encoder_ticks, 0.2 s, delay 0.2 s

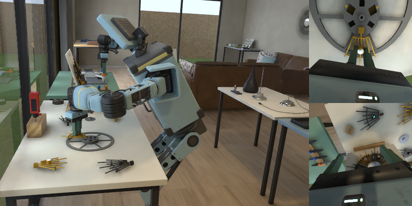R joints 48 109 7 130 -61 96 -140, 322 -392 256, 0 0 -100, 0 100 0, 110. L joints 110 46 -87 110 81 -87 23, 484 207 34, 1 -1 -100, 66 75 0, 18. Torso joints 352. Base. Camera 417 1639 598, -22 -94 -27, -98 21 5
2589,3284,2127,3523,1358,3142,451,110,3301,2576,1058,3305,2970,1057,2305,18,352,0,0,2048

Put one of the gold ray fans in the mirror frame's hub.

2589,3284,2127,3523,1358,3142,451,110,3301,2576,1058,3305,2970,1057,2305,45,352,0,0,2048
